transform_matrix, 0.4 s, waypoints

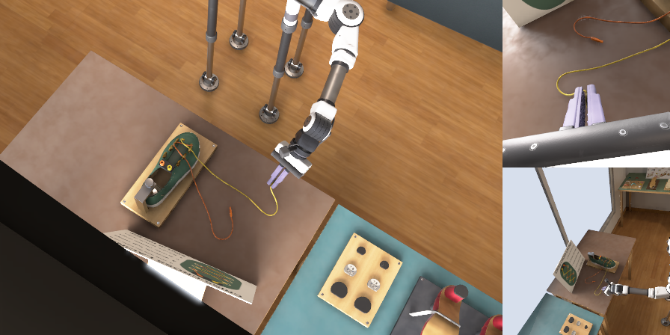R 735 400 58, 70 -18 -69, -23 -97 2, 6. Base. Camera 1322 504 1699, -34 -10 -93, -48 87 8
matrix: 0.673 -0.229 0.703 0.735 -0.140 -0.973 -0.182 0.400 0.726 0.024 -0.687 0.058; gripper: 0.006
base: 0.000 0.000 0.000

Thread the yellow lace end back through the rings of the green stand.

matrix: 0.633 0.091 0.769 0.746 0.140 -0.990 0.002 0.363 0.761 0.106 -0.640 0.077; gripper: 0.000
